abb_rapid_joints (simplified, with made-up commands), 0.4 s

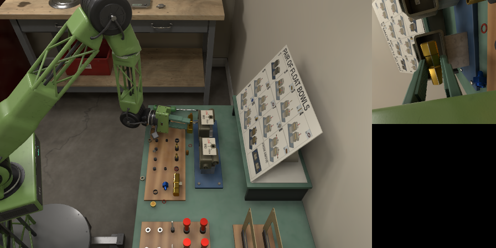R joints -9 45 138 40 -90 -90, 806 -43 971, 85 -52 -4, -5 -1 -100, 25. Torso joints 610. Base. Camera 513 -784 1866, 23 62 -75, 94 -34 1
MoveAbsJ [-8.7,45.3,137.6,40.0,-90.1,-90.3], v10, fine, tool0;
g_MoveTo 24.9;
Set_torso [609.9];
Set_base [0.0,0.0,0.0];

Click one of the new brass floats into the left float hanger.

MoveAbsJ [-6.6,46.4,135.1,36.3,-91.5,-89.4], v80, fine, tool0;
g_MoveTo 16.1;
Set_base [0.1,0.0,0.0];
